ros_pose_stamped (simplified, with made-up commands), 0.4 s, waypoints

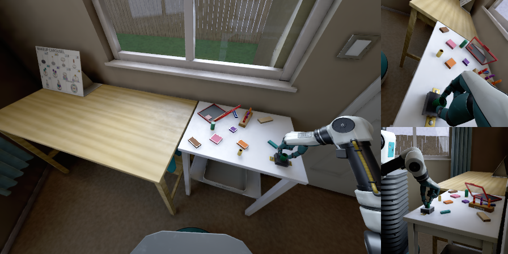R 479 -396 51, -7 -1 -100, 50 87 -4, 8, tips 15 31 124, 15 63 125, 6 45 63, -10 42 56, -22 42 51. Base. Camera 147 -1 564, 69 4 -73, 4 -100 -1
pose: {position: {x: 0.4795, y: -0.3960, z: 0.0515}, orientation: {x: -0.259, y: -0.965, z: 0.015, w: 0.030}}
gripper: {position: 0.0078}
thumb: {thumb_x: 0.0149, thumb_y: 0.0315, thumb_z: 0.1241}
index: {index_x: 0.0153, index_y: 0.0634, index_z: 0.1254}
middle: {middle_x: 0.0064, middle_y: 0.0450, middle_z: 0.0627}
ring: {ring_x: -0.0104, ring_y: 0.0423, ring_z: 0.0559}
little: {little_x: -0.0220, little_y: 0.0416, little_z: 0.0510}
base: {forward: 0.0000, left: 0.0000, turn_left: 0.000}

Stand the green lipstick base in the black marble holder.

pose: {position: {x: 0.4790, y: -0.3966, z: 0.0401}, orientation: {x: -0.260, y: -0.965, z: 0.016, w: 0.030}}
gripper: {position: 0.0000}
thumb: {thumb_x: 0.0167, thumb_y: 0.0471, thumb_z: 0.1192}
index: {index_x: 0.0178, index_y: 0.0474, index_z: 0.1203}
middle: {middle_x: 0.0064, middle_y: 0.0451, middle_z: 0.0627}
ring: {ring_x: -0.0106, ring_y: 0.0426, ring_z: 0.0556}
little: {little_x: -0.0216, little_y: 0.0416, little_z: 0.0509}
base: {forward: 0.0001, left: -0.0002, turn_left: 0.000}
